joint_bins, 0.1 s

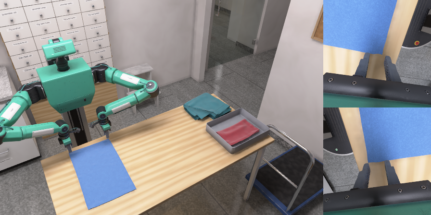R joints 95 36 -125 139 -113 66 16, 334 -144 63, 1 1 -100, 100 0 1, 33. L joints 85 37 -113 136 -111 76 13, 340 124 65, 0 1 -100, -100 0 0, 33. Torso joints 649. Base. Camera 1702 -224 1369, -67 40 -62, 52 85 -1

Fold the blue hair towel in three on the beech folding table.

129 129 129 129 130 128 127 76 129 129 129 128 130 129 127 76 128 128 128 128
